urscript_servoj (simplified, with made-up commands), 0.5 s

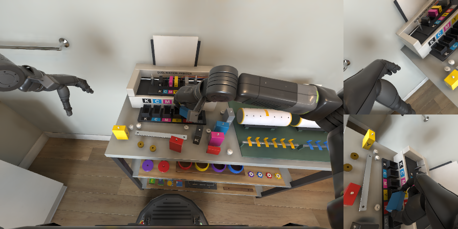R joints 81 39 -81 121 57 -69 29, 429 -54 151, 16 -13 -98, 61 79 0, 29, tips 15 16 124, 16 76 125, 6 44 63, -10 41 57, -22 41 51. L joints 42 74 -27 118 72 -74 21, 438 342 193, 0 0 -100, -97 25 0, 96, tips 15 12 123, 21 -106 124, 4 -106 125, -13 -107 122, -28 -104 102. Torso joints 317. Base. Head 0 50. Camera 80 1 562, 62 0 -78, 0 -100 0
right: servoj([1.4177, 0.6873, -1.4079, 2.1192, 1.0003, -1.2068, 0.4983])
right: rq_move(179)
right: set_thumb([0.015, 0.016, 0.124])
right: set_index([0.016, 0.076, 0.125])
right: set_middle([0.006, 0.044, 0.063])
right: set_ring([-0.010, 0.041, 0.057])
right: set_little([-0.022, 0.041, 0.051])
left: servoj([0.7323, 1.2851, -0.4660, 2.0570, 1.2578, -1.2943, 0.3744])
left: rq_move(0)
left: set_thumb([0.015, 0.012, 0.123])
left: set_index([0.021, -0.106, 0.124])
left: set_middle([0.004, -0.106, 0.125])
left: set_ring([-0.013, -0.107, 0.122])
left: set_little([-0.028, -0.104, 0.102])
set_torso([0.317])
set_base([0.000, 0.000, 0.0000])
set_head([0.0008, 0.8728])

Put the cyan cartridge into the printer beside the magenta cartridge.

right: servoj([1.5038, 0.3851, -1.4069, 1.6824, 0.9215, -1.3503, 0.7075])
right: rq_move(219)
right: set_thumb([0.017, 0.034, 0.121])
right: set_index([0.017, 0.059, 0.122])
right: set_middle([0.006, 0.045, 0.063])
right: set_ring([-0.010, 0.043, 0.056])
right: set_little([-0.021, 0.041, 0.051])
left: servoj([0.7294, 1.2853, -0.4668, 2.0572, 1.2567, -1.2913, 0.3749])
set_base([0.000, 0.000, 0.0001])
